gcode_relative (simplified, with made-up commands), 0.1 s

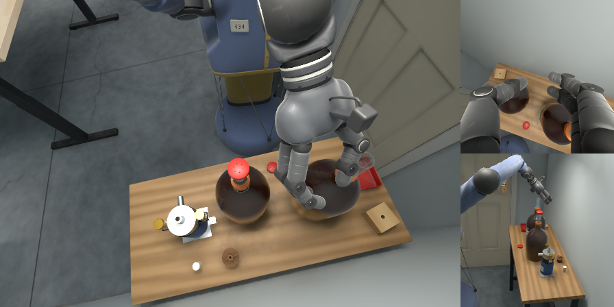R 793 56 398, 58 25 -77, 41 -91 1, 39, tips 0 -31 176, 15 30 177, -15 31 177. Base. Camera 873 -79 753, -39 -6 -92, 5 99 -9

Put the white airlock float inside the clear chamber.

G91 G1 X12.1 Y-15.4 Z-12.0 A0.2 B-0.3 C-1.7 S34.3
M100 (thumb) 0.0 6.4 -2.1
M100 (index) 0.0 -2.7 -1.0
M100 (middle) 0.0 -2.7 -1.0
